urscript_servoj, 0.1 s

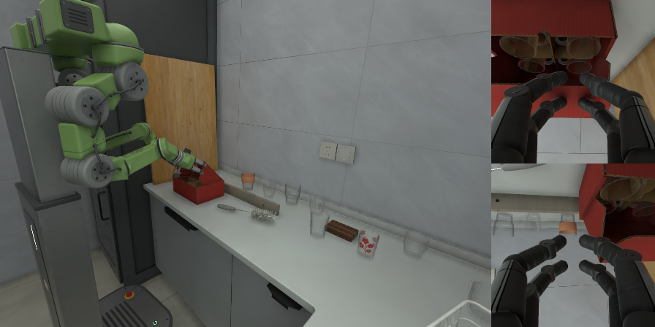R joints -19 -64 52 109 -10 -50 -49, 439 -143 223, 85 1 -53, -1 100 0, 14, tips 19 -15 146, 18 15 147, -18 15 147, -18 -15 147. L joints -22 -49 55 103 12 -80 -53, 459 87 209, 68 -9 -73, 14 99 0, 14, tips 18 15 146, 18 -15 147, -18 -15 147, -18 15 147. Torso joints 773. Base. Camera -278 -951 554, 77 57 -27, 60 -80 4
servoj([-0.3364, -1.1170, 0.9045, 1.9094, -0.1752, -0.8775, -0.8639]) # right
rq_move(226) # right
set_thumb([0.019, -0.015, 0.146]) # right
set_index([0.018, 0.015, 0.147]) # right
set_middle([-0.018, 0.015, 0.147]) # right
set_ring([-0.018, -0.015, 0.147]) # right
servoj([-0.3905, -0.8478, 0.9574, 1.8012, 0.2142, -1.3999, -0.9165]) # left
rq_move(227) # left
set_thumb([0.018, 0.015, 0.146]) # left
set_index([0.018, -0.015, 0.147]) # left
set_middle([-0.018, -0.015, 0.147]) # left
set_ring([-0.018, 0.015, 0.147]) # left
set_torso([0.773])
set_base([0.000, 0.000, 0.0000])

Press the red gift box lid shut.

servoj([-0.2827, -1.0086, 1.0947, 1.8885, 0.2050, -1.3792, -0.9465]) # right
servoj([-0.3883, -0.8436, 0.9555, 1.7951, 0.2143, -1.3985, -0.9181]) # left
set_middle([-0.018, -0.014, 0.146]) # left
set_torso([0.774])
set_base([0.000, 0.000, 0.0002])
